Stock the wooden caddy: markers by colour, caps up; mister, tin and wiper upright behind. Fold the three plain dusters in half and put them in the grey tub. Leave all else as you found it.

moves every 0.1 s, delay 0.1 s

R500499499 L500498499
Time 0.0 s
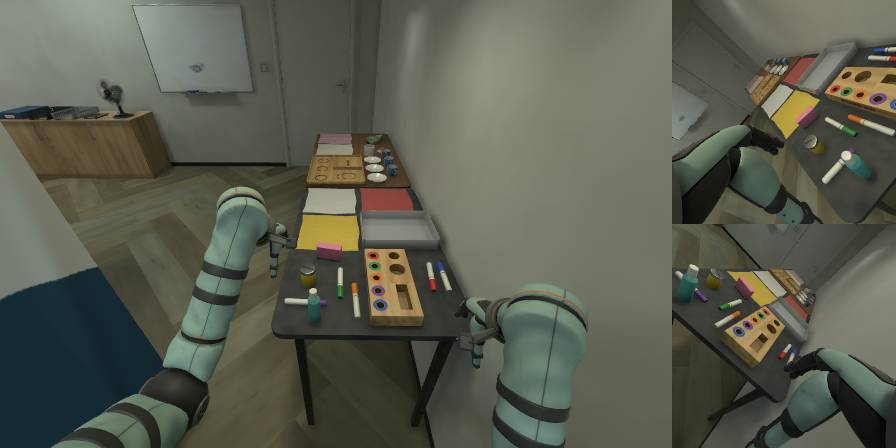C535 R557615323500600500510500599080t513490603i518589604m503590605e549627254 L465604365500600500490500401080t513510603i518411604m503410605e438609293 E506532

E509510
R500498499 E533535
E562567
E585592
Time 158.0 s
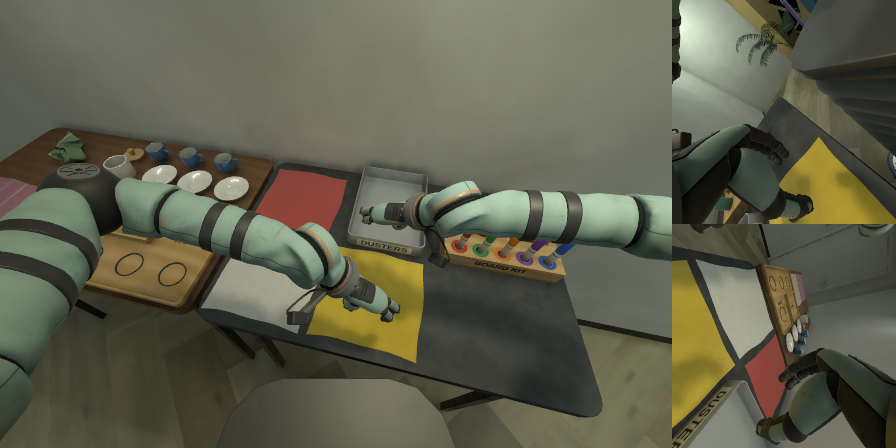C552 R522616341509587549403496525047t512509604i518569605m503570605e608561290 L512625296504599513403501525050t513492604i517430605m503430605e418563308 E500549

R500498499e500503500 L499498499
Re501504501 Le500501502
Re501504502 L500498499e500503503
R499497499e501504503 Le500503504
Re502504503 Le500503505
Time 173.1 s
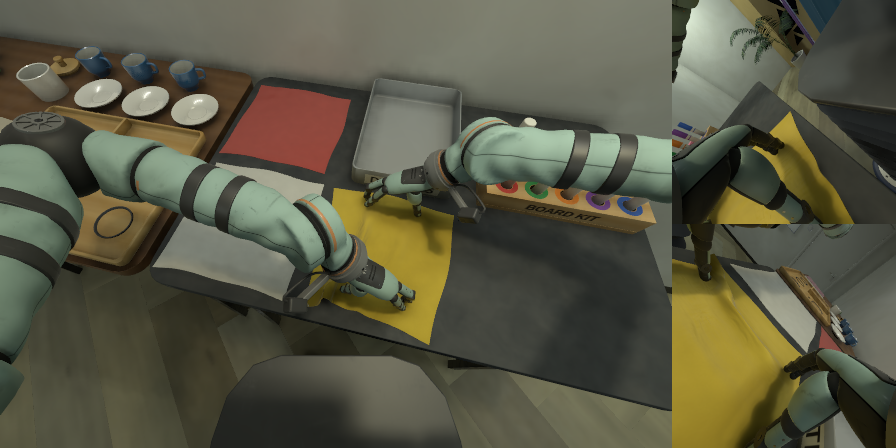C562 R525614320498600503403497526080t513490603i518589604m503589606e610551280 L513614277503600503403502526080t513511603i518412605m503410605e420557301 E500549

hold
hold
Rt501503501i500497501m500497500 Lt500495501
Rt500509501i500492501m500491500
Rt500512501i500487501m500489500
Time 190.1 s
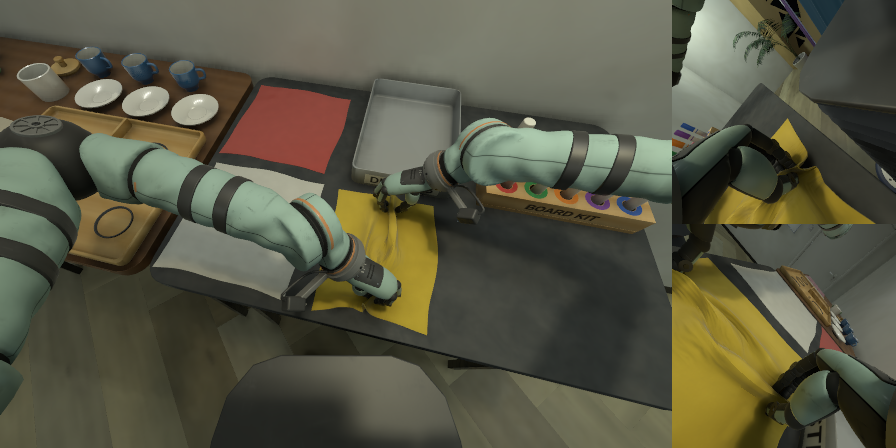C562 R524614320498600504403497526012t512527604i518551605m504553605e610552281 L513614277505600502403505526000t513466602i518454604m503452604e419558300 E500549

hold
Lm500503500
Ri499502500m500502500
Ri499504501m500503500 Li499509497m500503499
Lt502490497
Ri499505501m500503500
Ri500504500m500503500 Lt502489496
Rm500503500 Li500510496m500503499
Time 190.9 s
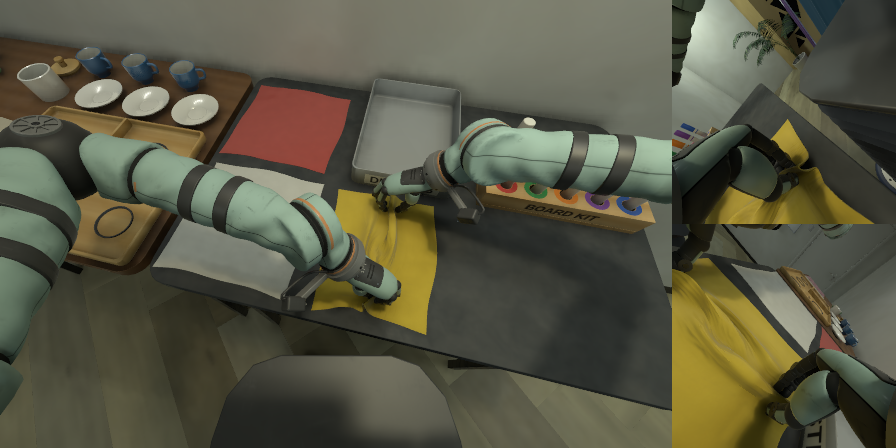C562 R525614320498600504403497525015t512527604i517553606m504557605e610552281 L513614277505600502403505526000t512466603i517454605m503453604e419558301 E500549

Ri500504501m500504501 Lt502489496
Ri500505501m500504501
Ri500505501
Rm500503500
Rm500503500 Lt501488496
Rm500503500
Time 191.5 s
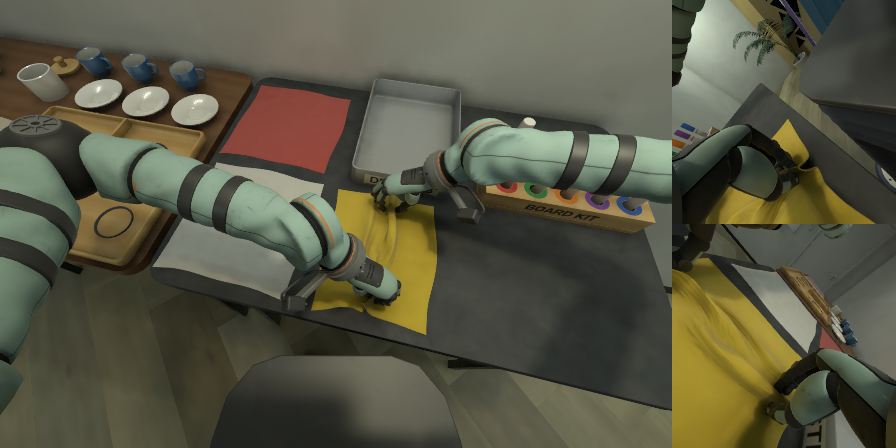C562 R525614320498600504403497525018t512527604i517556606m504561606e610552281 L513614277505600502403505526000t513466603i518454605m503454604e418558300 E500549

Rm500504500
R499499499m500504500 Lm501503499
R499496499m500504500 Lm501504499
R499495499i500504500m500504500
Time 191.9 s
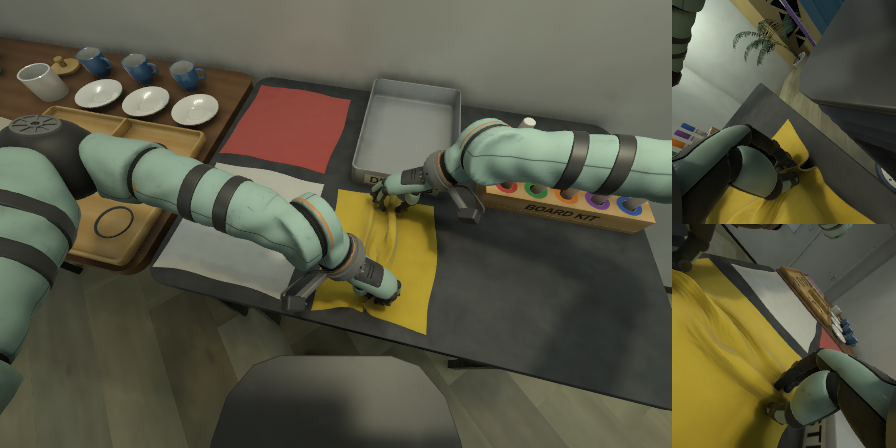C562 R525614320498600504403497525021t512527604i517557606m504565606e610551281 L513614277505600502403505526000t513465603i518454605m503453604e419558300 E500549

R499496499i500504500m500504500
Ri500504500m500504500 Lt501488495i498511496
Ri500505500m500504500
Ri500504500m500504500
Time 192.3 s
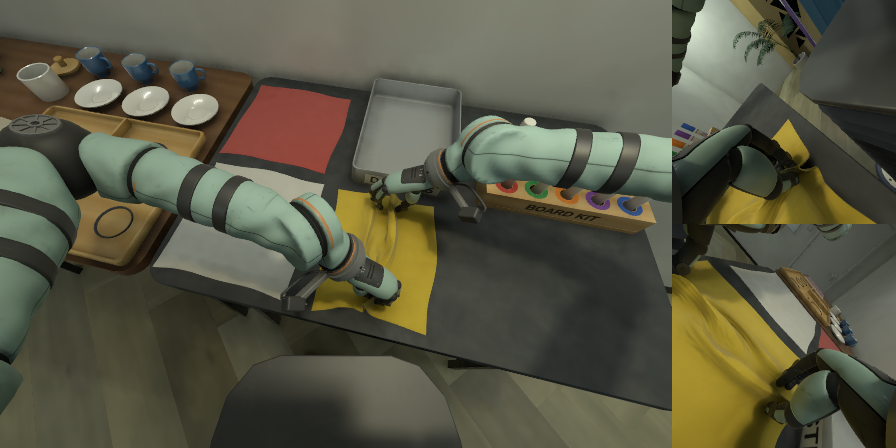C562 R524613320498600504403497526026t513528604i517562606m504570606e610551280 L513614277505600502403505526000t513466603i518454605m504454605e419558300 E500549

Rm500504500
Ri500505500m500504500 Lt502487495
Ri500505500m500504500
Ri500505500
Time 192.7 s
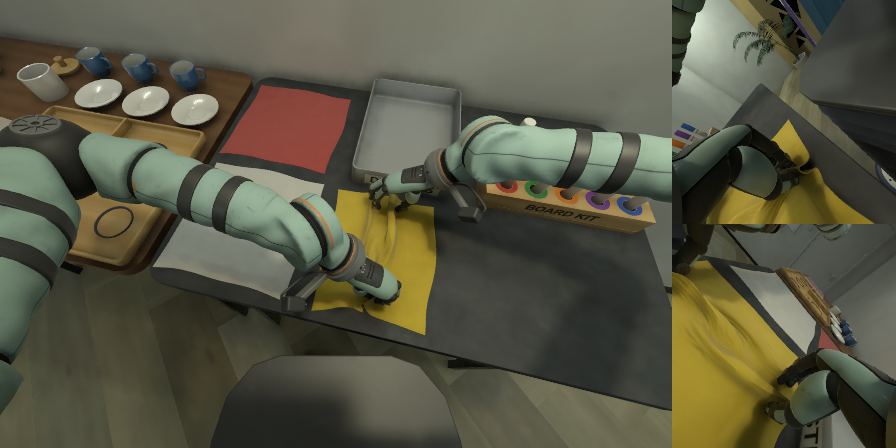C562 R524613320498600504403497526030t513528604i517567606m503574606e610551280 L513614277505600502403505526000t512466603i517454605m504455604e419558300 E500549

Ri500504500m500503500
Ri500504500
hold
Ri500503499
hold
Ri500503499
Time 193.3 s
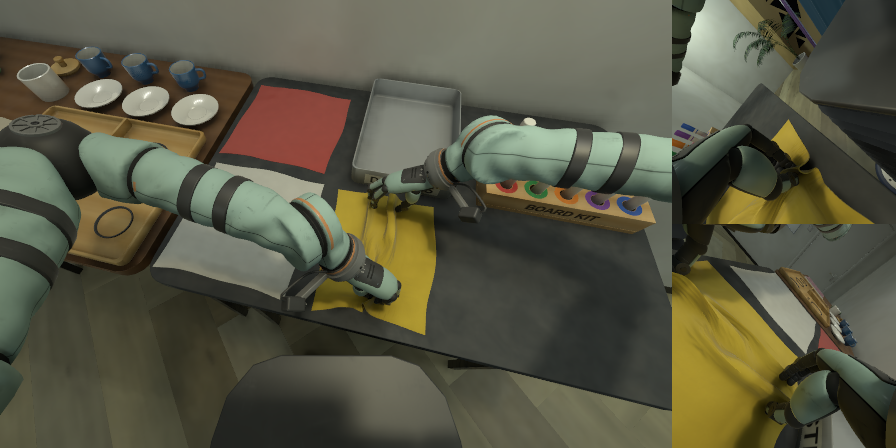C562 R524613320498600504403497526035t513528604i517574606m503577606e610551280 L513614277505600502403505526000t512466603i517454605m504455604e419558300 E500549

Ri500504500
hold
hold
hold
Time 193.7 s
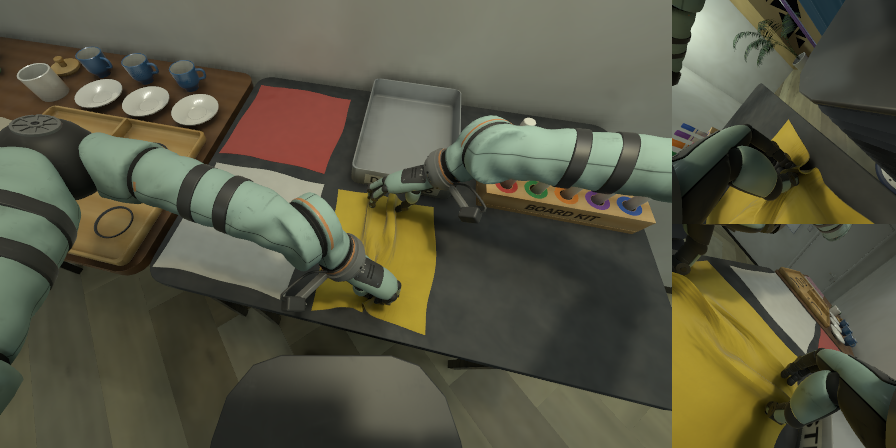C562 R524613320498600504403497526037t513528604i517578606m503577606e610551280 L513614277505600502403505526000t512466603i517454605m504455604e419558300 E500549

R499502500500500499500
R499504500500500498500
R499504499m500502500
hold
hold
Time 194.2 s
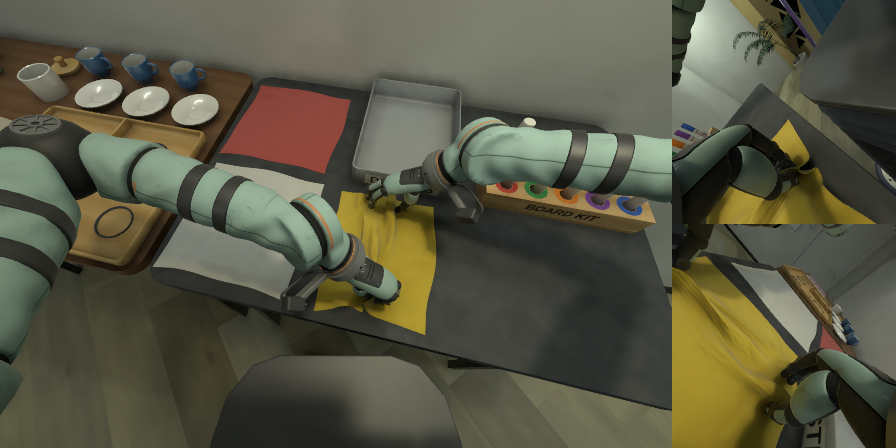C562 R524614320499600504403498526038t513528604i517579606m503578606e609551281 L513614277505600502403505526000t512466603i517454605m504455604e419558300 E500549

Ri501498500m500495500
Ri501495501
Rm499496500
Ri501495500m499497500
Ri501495501m500497501
Ri501495500
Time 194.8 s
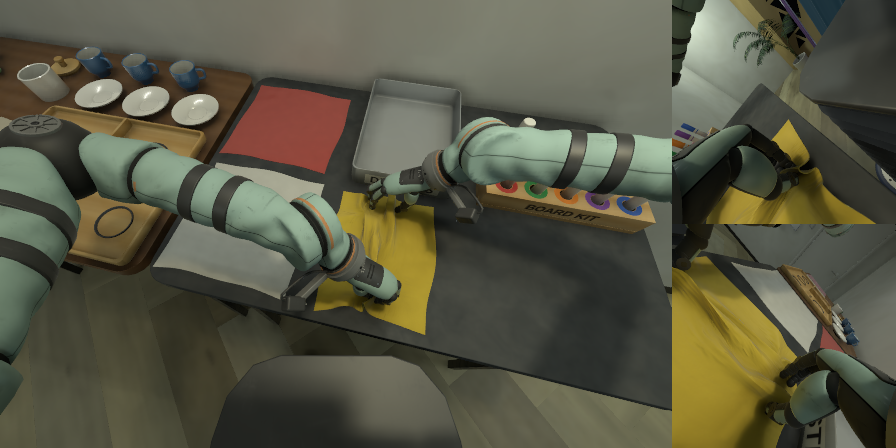C562 R524614320499600504403499526035t513527604i518576606m503574606e609551281 L513614277505600502403505526000t512466603i517454605m504455604e419558300 E500549

Ri500495500m500497500
Ri500495500m500496500
Ri500495500
Rm500497500
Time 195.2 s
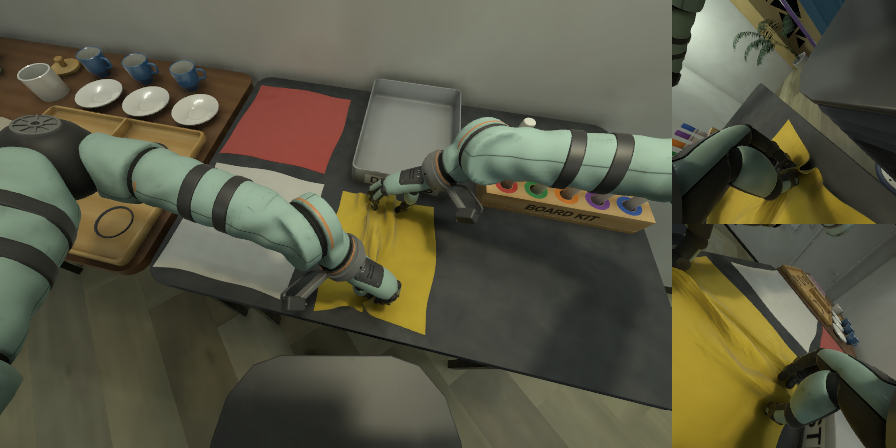C562 R524614321499600504403498526031t513527604i519571606m503571606e609551281 L513614277505600502403505526000t512466603i517454605m504455604e419558300 E500549

Rm500497500
Ri499495500m500497500
Rm500497500
Rm500497500
Ri499504499m501496499
Rt500503500i499502499m501494499
Ri499500499m500494499
R500500499i500497499m500495500
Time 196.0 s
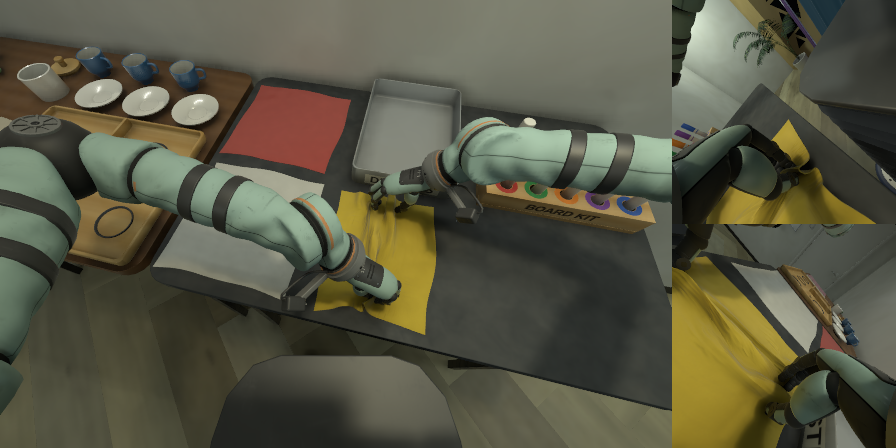C562 R524614320499600504403499525028t513528604i518571606m504566605e609551281 L513614277505600502403505526000t512466603i517454605m504455604e419558301 E500549

Rt500503500i500496500m500495500
Rt500503500i500495500m500495500
Rt500504500i500495500m500495500
Rt500504500i500495500m500495500
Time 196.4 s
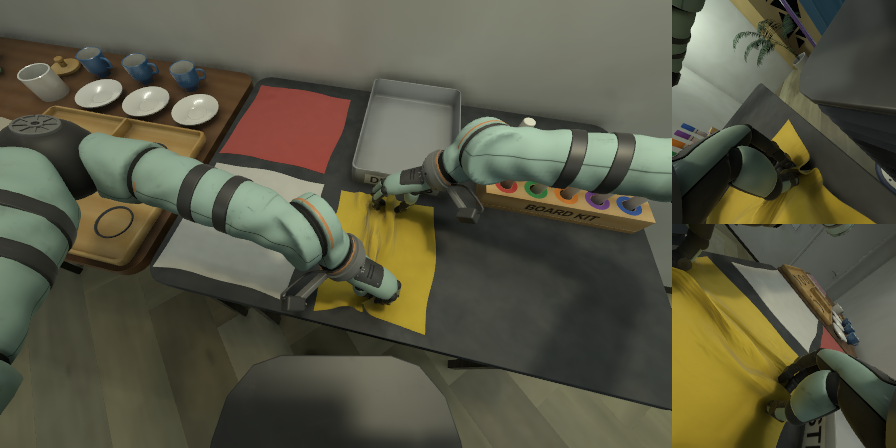C562 R525614320500600504403499526021t513529605i518567605m504559605e609551281 L513614277505600502403505526000t512466603i517454605m504455604e419558301 E500549

Rt500505500i500495500m500495500
Rt500501499i500495500m500495500
Ri500495500m500495500
Ri500495500m500495500
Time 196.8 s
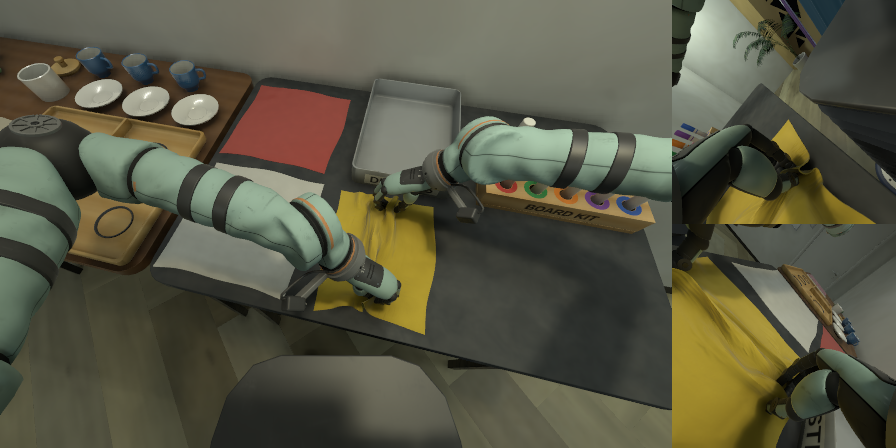C562 R525614320500600504403499526014t513530606i518561605m504553605e609551281 L513614277505600502403505526000t512466603i517454605m504455604e419558301 E500549

Ri500495500m500495500
Rt500500499i500495500m500495500
Ri500495500m500494500
Ri500495500m500494500
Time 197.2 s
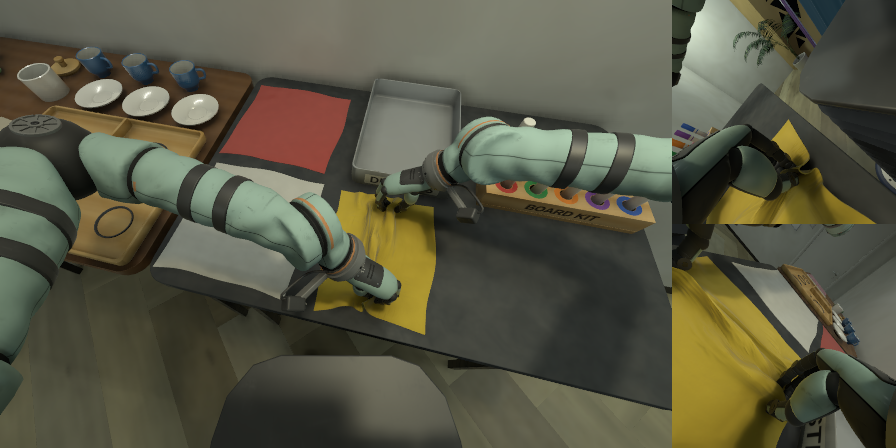C562 R525614320500600504403499526010t513529605i518556605m503548606e609551281 L513614277505600502403505526000t512466603i517454605m504455604e419558301 E500549

Rt500499500i500494500m500499499
Rt500498501i500494500
Ri500494500
Ri500495499m500499500
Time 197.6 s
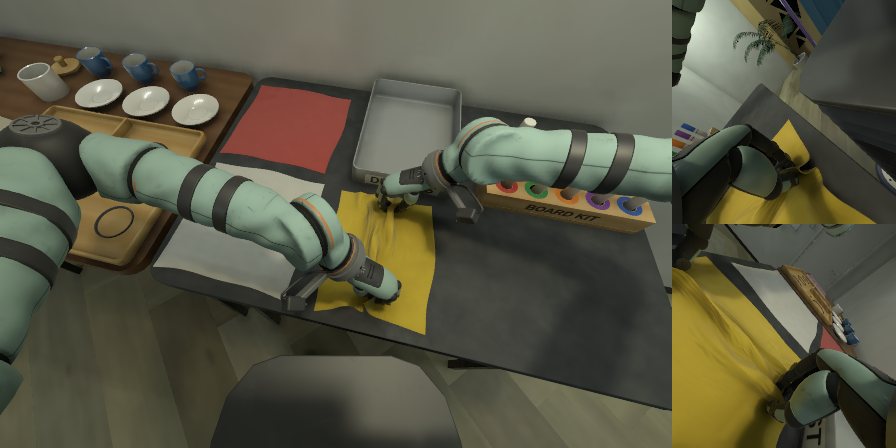C562 R524614320499600504403499525007t513528604i518551606m503546605e610551281 L513614277505600502403505526000t512466603i517454605m504455604e419558300 E500549

Rt500507498i500493497m500497499
Rt501514496i499489496m500494498
Rt502518493i499488495m500493497
Rt501516494
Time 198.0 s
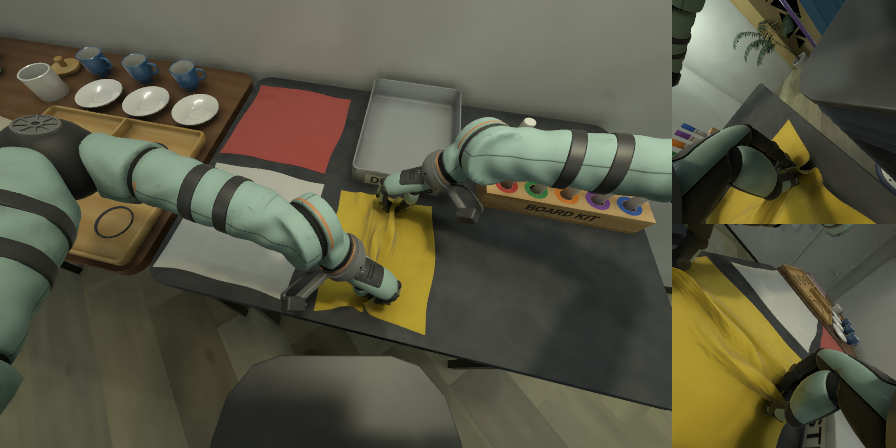C562 R525614320500600504403499526002t513530604i518545605m503544605e610551281 L513614277505600502403505526000t512466603i517454605m504455604e419558300 E500549

hold
Rt501513495
hold
hold
Ri500492497
hold
hold
Rt501514495m501495498
hold
hold
Ri499492497
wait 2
Ri499491496
hold
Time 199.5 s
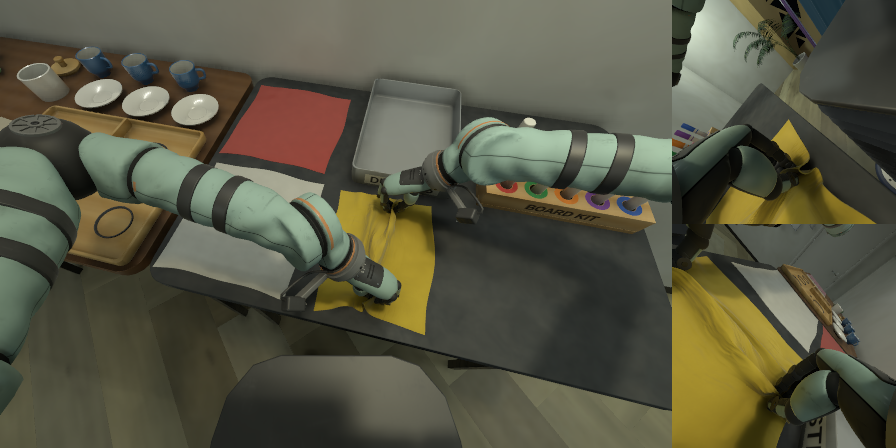C562 R525614320500600504403499526000t514532604i518543605m503543605e609551281 L513614277505600502403505526000t512466603i517454605m504455604e419558300 E500549

hold
R499498499t500511496i499495498m500498499
R499497499t499495501i500510502m500512502
R499495500t499477501i500525502m500524502
R498493500t499470501i500529501m501527501
R495493500t500474500i500524499
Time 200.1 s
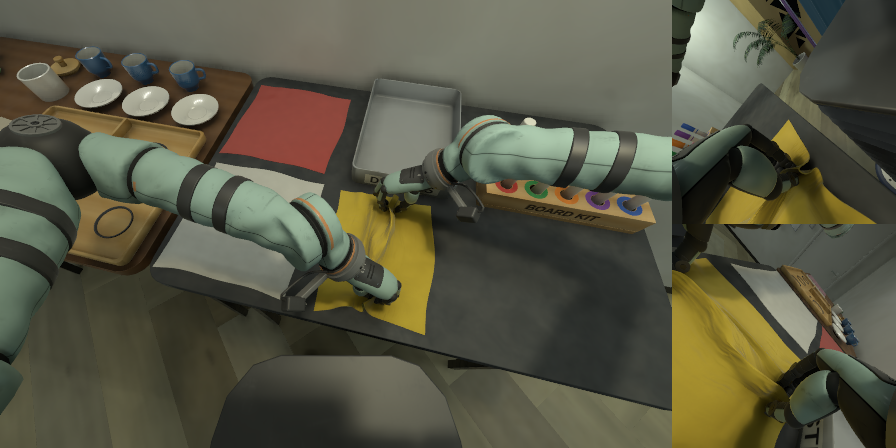C562 R524613320500600504403499526024t513521605i518558607m503558607e609551281 L513614277505600502403505526000t512466603i517454605m504455604e419558300 E500549

R494493501500500501500t500486499m500514498
R492495501t500495499
R491496501501500501500
R492498502
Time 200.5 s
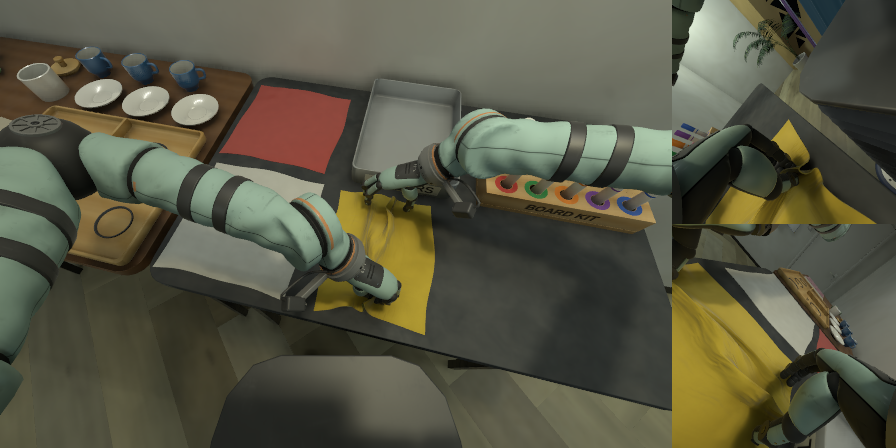C562 R521611321499600504403498525061t513502605i518576605m503576605e608550282 L513614277505600502403505526000t512466603i517454605m504455604e419558300 E500549

R494500502
R495501501
R495501500e495499505
R497502500
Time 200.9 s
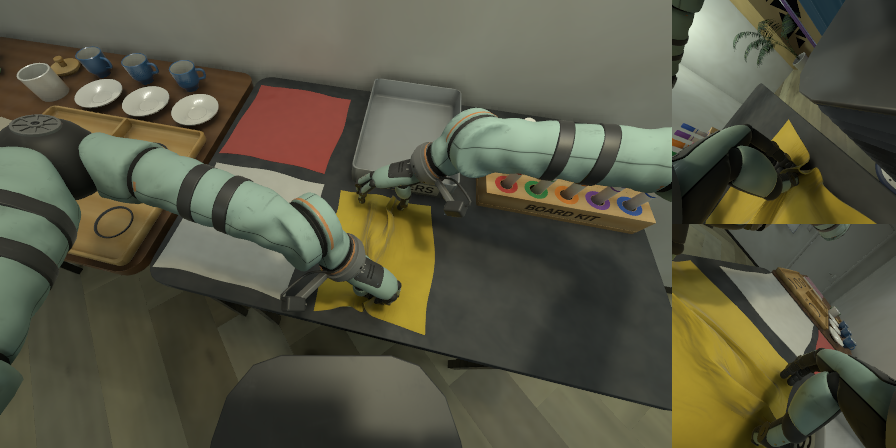C562 R519611322498600504403497525061t513502604i518576605m503577605e606551284 L513614277505600502403505526000t512466603i517454605m504455604e419558300 E500549

R499503500
R500504499
R500504499
R499503499
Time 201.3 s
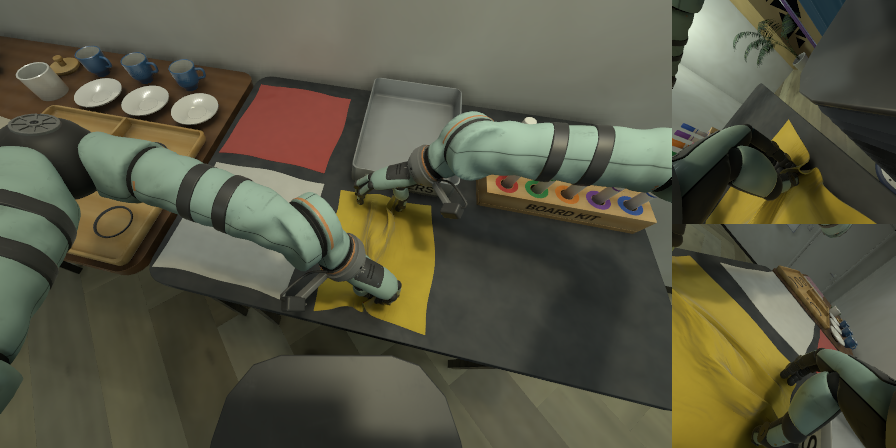C562 R518613322498600504403497526061t513502604i518576605m503577605e606551285 L513614277505600502403505526000t512466603i517454605m504455604e419558300 E500549

R499502499
hold
hold
Rt500506500i500495500m500495500
hold
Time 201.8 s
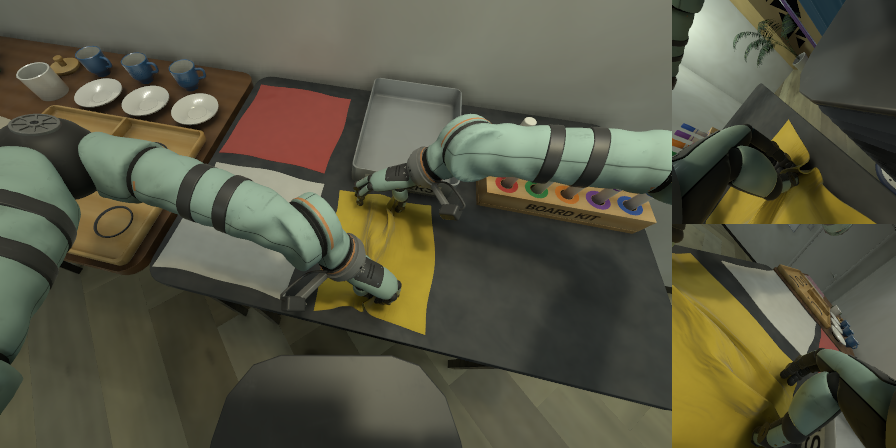C562 R518614322498600504403497526062t512502604i518576605m503577605e605552285 L513614277505600502403505526000t512466603i517454605m504455604e419558300 E500549

Ri500495500m500495500
Rt500506500i500495500m500495500
Rt500506500i500495500m500495500
R499500499t500507500i500495500m500495500
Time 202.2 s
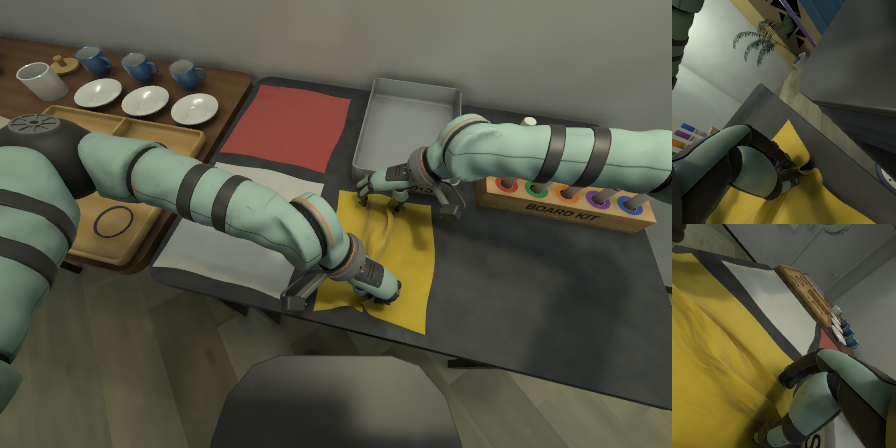C562 R518614322499600504403498526055t512503604i518571605m503571605e605552285 L513614277505600502403505526000t512466603i517454605m504455604e419558300 E500549

Rt500502500i500495500m500495500
Ri500495500m500495500
Ri500495500m500495500
Ri500495500m500495500
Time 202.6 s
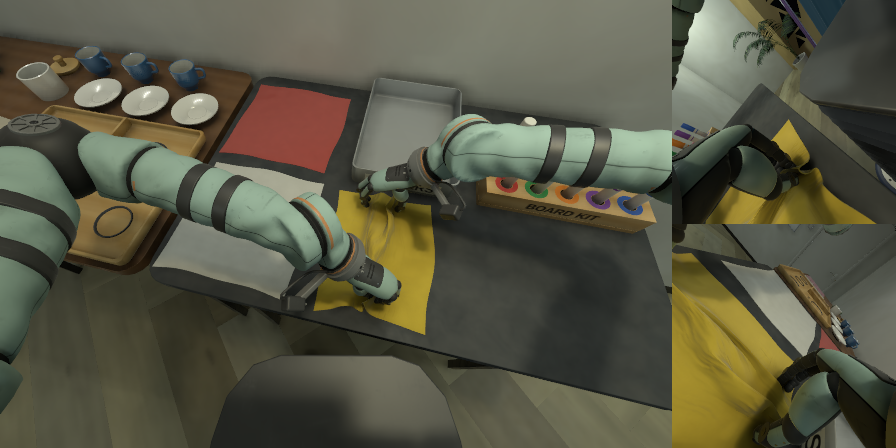C562 R518614322498600504403497526048t512503604i518564605m503564605e605552285 L513614277505600502403505526000t512466603i517454605m504455604e419558300 E500549

Ri500495500m500495500
Ri500495500m500495500
Ri500494500m500495500
Ri500494500m500495500
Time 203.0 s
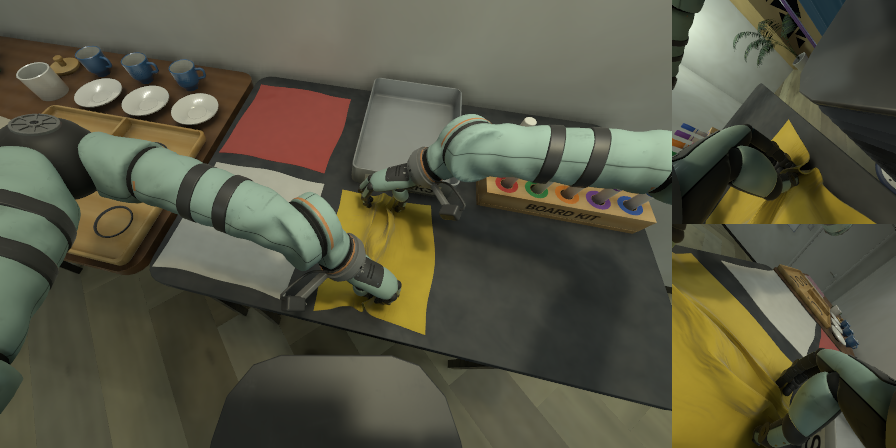C562 R518614322498600504403497526044t512503604i518560606m503559605e605552285 L513614277505600502403505526000t512466603i517454605m504455604e419558300 E500549

Ri500493499m500495500
Ri500492499m500495500
Ri500492499m500495500
Rm500495500
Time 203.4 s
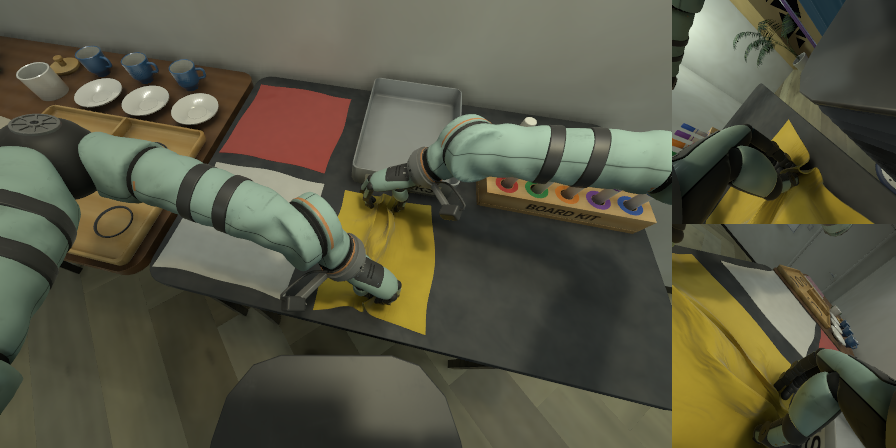C562 R518614322498600504403497526036t512504604i518553605m503553605e605552285 L513614277505600502403505526000t512466603i517454605m504455604e419558300 E500549

Ri500495500m500495500
Ri500495500m500495500
Ri500495500m500495500
Ri500493500m500495500
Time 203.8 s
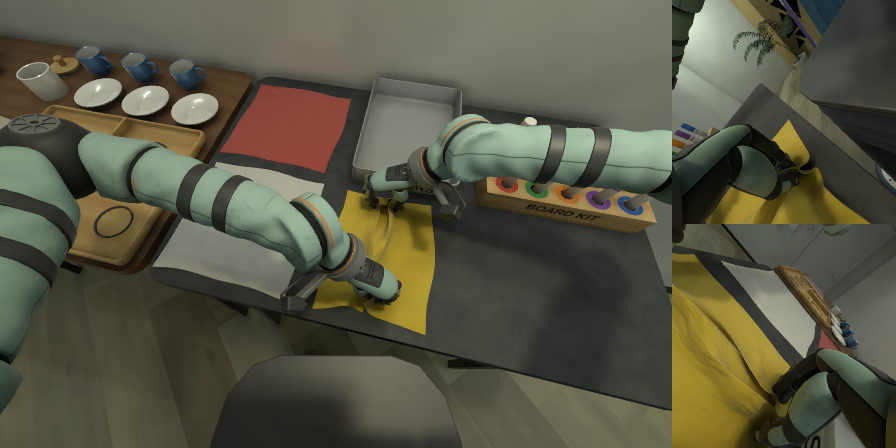C562 R518614322498600504403497526031t512504604i518549606m503547605e605552285 L513614277505600502403505526000t512466603i517454605m504455604e419558300 E500549

Ri500493499m500495500
Ri500497499m500495500
Ri500498499m500494500
Rt501512500i500494498m500497499
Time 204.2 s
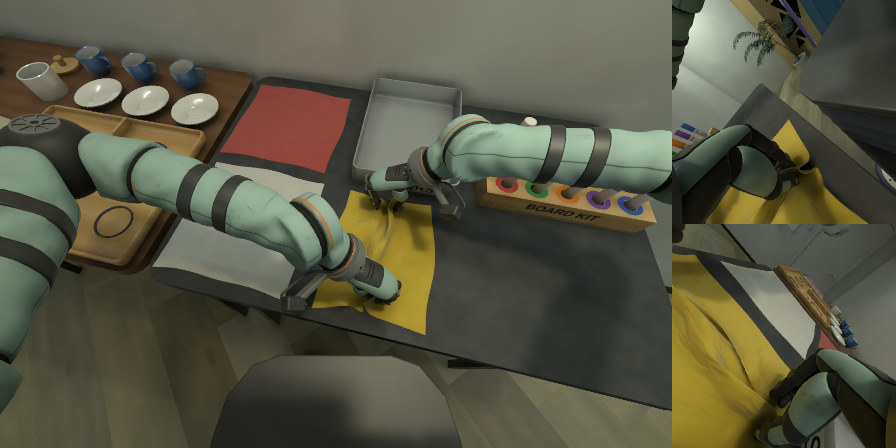C562 R518614322498600504403497526024t512505604i518542605m503542606e605552285 L513614277505600502403505526000t512466603i517454605m504455604e419558300 E500549

Rt501519499i499491496m501496497
Rt501524497i498488494m501494496
Rt501521497i498490495m501493497
Ri499495498
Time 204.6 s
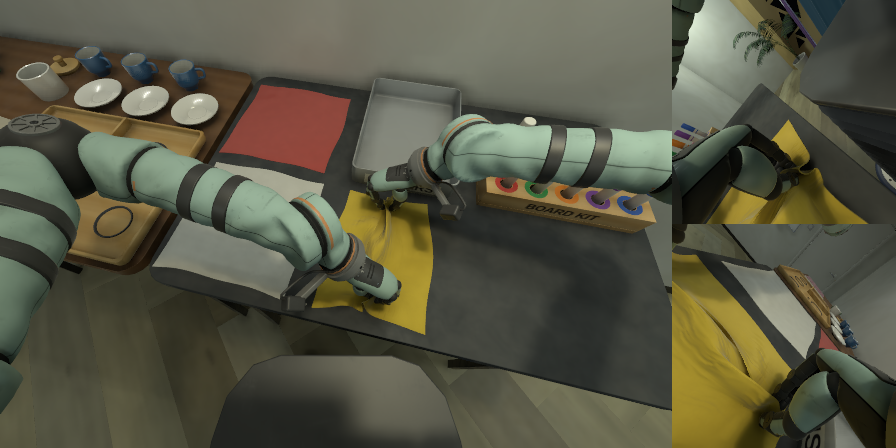C562 R518614322498600504403497526004t513518604i517532601m504539604e605552285 L512614277505600502403505526000t512466603i517454605m504455604e419558301 E500549

Rt500515497m500494498
Rt500517496
hold
Rt500517496
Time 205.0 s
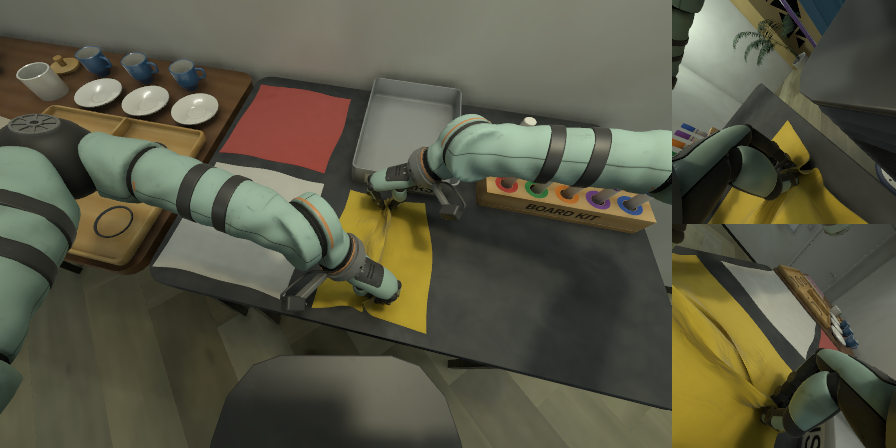C562 R518614322498600504403497526003t514519604i517532601m503537605e605552285 L513614277505600502403505526000t512466603i517454605m504455604e419558301 E500549

Rt500517496
hold
hold
hold
Rt500517495
hold
hold
Rt500517496
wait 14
R500498500 L500498500
R500494500 L500494500
R499490499t500517495 L500490499
R499487498 L499486498
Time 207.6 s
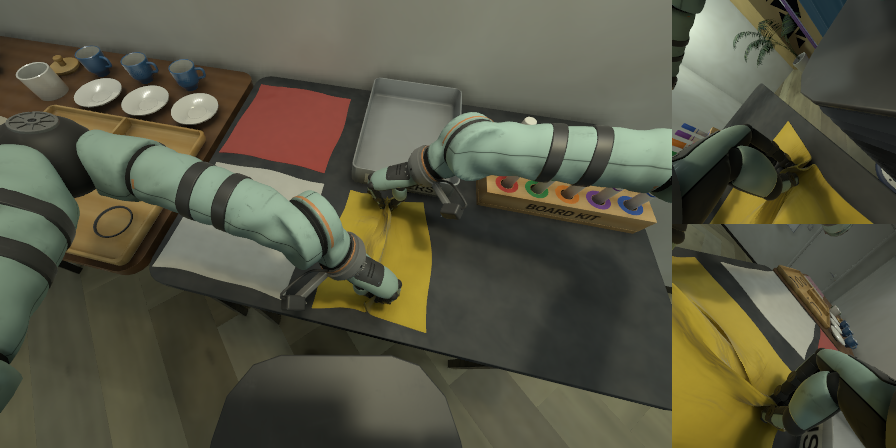C562 R518613322498600504403497526002t514520604i517533602m503537605e606551284 L513613277505600502403504526000t512466603i517454605m504455604e419557300 E500549

R499484498 L499483498
R499481499 L500481499
R499479499 L500478499
R500477499 L500476499
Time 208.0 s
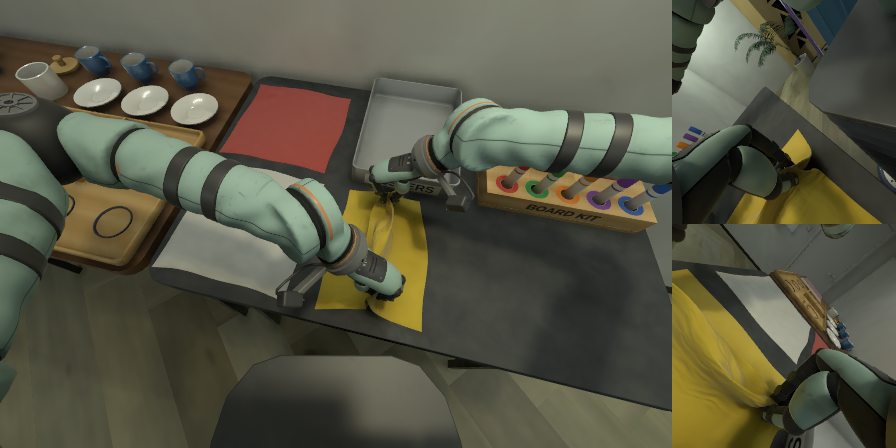C562 R518606322498600504403497526001t514521604i517533602m504536604e606547284 L513606277505600502403504526000t512466603i517454605m504455604e419551301 E500549

R500476499 L499475499
R499475499 L500474499
R499475498 L500474499
R499476498 L499474499
